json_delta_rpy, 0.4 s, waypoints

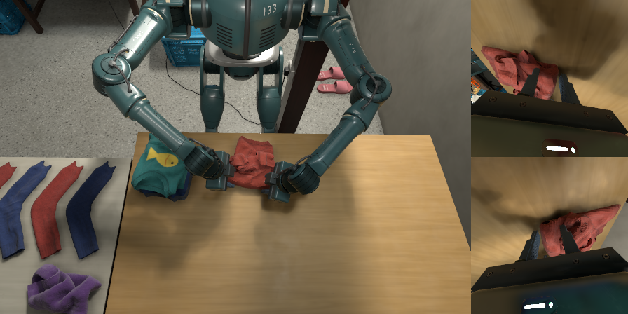R 492 -42 31, -14 39 -91, -98 8 19, 40. L 514 74 30, -27 -31 -91, 95 -23 -20, 40. Base. Camera 817 -41 859, -43 2 -90, 0 100 2

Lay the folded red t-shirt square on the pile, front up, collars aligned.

{"right": {"position": {"x": 0.7, "y": 0.4, "z": 9.4}, "grip": 0.31}, "left": {"position": {"x": 0.7, "y": 0.6, "z": 8.0}, "grip": 0.33}, "base": {"forward": -0.1, "left": -0.1, "turn_left": 0.0}}
